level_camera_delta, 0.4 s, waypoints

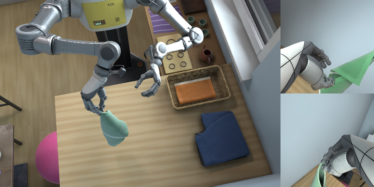R -194 905 304, 13 86 -49, -82 -19 -54, 0, tips 18 45 134, 25 57 136, 7 54 133, -11 51 131. L -38 1107 476, -77 17 -62, -62 3 78, 35, tips 14 -25 135, 25 -77 135, 6 -77 135, -11 -77 131. Base. Camera 1534, -3 92 38, 100 4 0

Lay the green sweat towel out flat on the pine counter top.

R503500495501513495500t501514494i497490497m500500500r500501500 L484493497496494509499t500499500i500501500m500501500r500500500 B500500500
